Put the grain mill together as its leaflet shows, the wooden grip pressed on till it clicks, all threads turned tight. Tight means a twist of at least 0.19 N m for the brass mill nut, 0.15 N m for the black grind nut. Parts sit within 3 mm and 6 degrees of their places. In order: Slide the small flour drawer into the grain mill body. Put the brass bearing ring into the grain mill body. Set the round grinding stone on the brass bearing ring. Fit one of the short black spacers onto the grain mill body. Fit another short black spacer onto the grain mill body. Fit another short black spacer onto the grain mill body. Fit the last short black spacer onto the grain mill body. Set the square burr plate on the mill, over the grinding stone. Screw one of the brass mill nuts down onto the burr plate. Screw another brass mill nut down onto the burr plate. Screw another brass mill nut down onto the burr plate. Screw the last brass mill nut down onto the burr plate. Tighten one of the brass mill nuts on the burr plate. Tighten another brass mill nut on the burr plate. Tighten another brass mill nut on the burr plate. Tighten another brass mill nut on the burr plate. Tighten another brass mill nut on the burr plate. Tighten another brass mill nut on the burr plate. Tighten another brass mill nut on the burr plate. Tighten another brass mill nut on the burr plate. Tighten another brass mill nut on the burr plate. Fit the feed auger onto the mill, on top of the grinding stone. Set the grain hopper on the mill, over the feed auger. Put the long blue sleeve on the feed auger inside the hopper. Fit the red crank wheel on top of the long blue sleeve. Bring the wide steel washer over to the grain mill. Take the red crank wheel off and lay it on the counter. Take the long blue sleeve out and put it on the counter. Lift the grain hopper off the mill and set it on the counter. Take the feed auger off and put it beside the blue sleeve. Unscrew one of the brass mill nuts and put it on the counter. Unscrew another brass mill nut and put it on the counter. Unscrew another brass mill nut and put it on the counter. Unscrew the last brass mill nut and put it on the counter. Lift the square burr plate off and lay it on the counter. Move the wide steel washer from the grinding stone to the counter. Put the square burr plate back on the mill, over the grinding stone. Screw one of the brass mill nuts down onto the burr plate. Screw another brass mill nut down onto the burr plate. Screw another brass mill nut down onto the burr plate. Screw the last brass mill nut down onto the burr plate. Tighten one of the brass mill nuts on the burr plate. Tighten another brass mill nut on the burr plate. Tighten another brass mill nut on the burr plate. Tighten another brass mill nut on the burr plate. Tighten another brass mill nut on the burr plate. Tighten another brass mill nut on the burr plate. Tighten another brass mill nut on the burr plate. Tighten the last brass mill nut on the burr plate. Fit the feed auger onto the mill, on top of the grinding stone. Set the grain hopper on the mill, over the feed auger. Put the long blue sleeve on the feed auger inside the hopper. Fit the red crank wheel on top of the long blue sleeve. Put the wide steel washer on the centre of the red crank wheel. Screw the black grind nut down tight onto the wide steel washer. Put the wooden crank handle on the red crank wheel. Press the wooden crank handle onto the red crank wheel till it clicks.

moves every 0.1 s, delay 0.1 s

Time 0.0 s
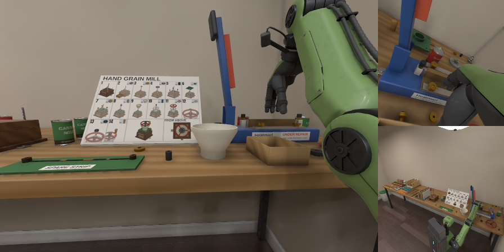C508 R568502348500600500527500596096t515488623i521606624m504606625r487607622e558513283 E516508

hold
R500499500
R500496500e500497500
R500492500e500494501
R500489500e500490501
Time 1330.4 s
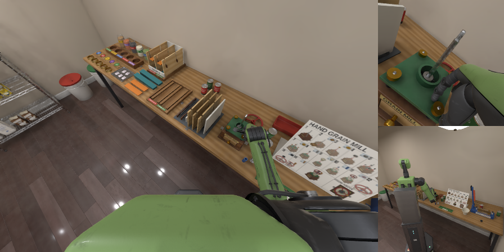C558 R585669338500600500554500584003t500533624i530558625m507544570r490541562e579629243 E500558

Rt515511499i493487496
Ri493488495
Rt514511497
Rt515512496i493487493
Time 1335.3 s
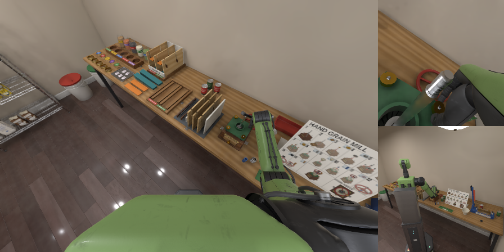C558 R601669358500600500566500575012t515528625i515565626m507544574r490540566e581623265 E500558

Rt500501499i500498499
Rt500507498i501492497m500500499r500500499
Rt501515496i502486495m500500497r500500497
Rt502519495i503483494
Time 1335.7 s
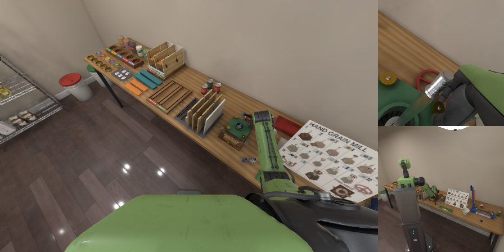C558 R601669358500600500566500575010t515528624i515563625m507544574r490540566e580623265 E500558

Rt502518495m500500497r500500497
Rm500500497r500500497
Rm500500497r500500497
Rm500500497r500500497
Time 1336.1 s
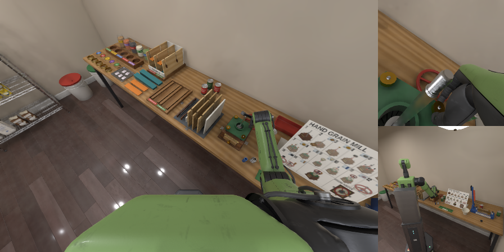C558 R601669358500600500566500575009t515530624i516562625m507544570r490540562e581623265 E500558

hold
Rm500500497r500501497
hold
Rm500500497r500501498
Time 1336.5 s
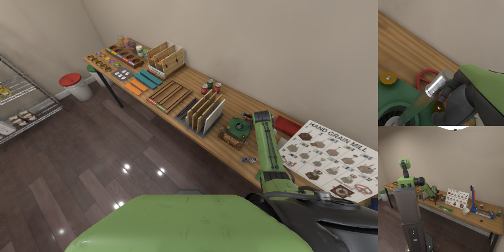C558 R601669358500600500566500575009t515530624i516562625m507544566r490541558e581623265 E500558

hold
Rm500501497r500501499
hold
hold
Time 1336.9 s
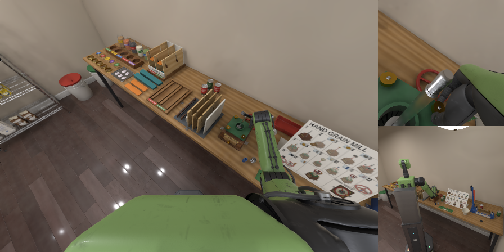C558 R601669358500600500566500575009t515530624i516562625m507545563r490542557e580623265 E500558

Rr499501499
hold
hold
Rt501509497i501491497m500500501r501499501
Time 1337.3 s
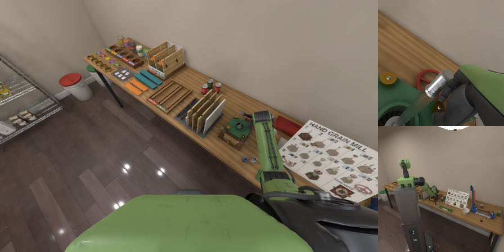C558 R601669358500600500566500575009t515530624i516562625m507545562r489543556e580623265 E500558

Rt500496500i500504500m500500502r501499503
Rt499495500i502505500m500500503
Rt493497500i506503500r500500503
Rt488502500i511498500m500500502
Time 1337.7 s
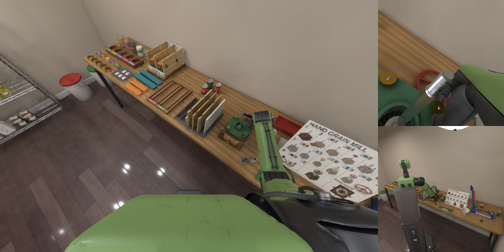C558 R601669358500600500566500575015t514526624i517566625m507545565r490542558e581623265 E500558

Rt486506500i513494500m500499502r500499502
Rt491508500i509492500
Rt500511500i501490499m500500502
Rt509515499i493486496r500500501
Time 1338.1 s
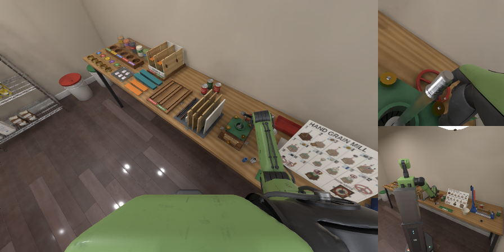C558 R601669358500600500566500575003t500534624i530558625m507544567r490541561e581623265 E500558

Rt514516497i491483494
Rt515510498i493488495
Rt515510498r500500501
Rt515511497m500500501
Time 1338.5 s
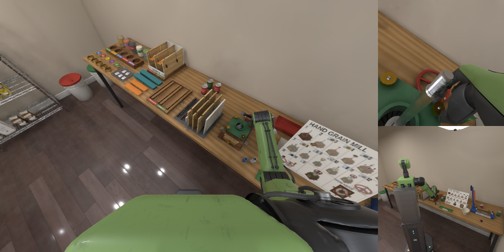C558 R601669358500600500566500575002t504534624i526557625m507545568r490541561e581623265 E500558

Rt515513496i494487494
Rt515515495i494486493
Rt514516494i494485493
Rt513517494i495484493
